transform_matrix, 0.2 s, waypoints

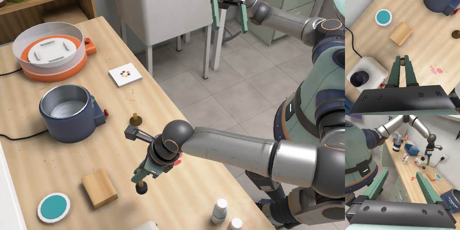R 378 -80 297, -26 90 -35, 91 35 23, 80. L 536 394 138, 47 0 -88, 1 -100 1, 11. Camera 345 780 864, 16 -63 -76, -97 -25 0
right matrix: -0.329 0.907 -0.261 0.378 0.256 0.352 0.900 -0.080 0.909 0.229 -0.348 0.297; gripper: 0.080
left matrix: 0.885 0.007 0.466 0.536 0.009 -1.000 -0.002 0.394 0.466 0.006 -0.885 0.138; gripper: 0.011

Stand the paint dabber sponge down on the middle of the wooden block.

right matrix: -0.329 0.907 -0.262 0.378 0.256 0.352 0.900 -0.080 0.909 0.229 -0.348 0.297
left matrix: 0.876 0.114 0.469 0.585 0.100 -0.993 0.055 0.400 0.472 -0.001 -0.882 0.148; gripper: 0.000
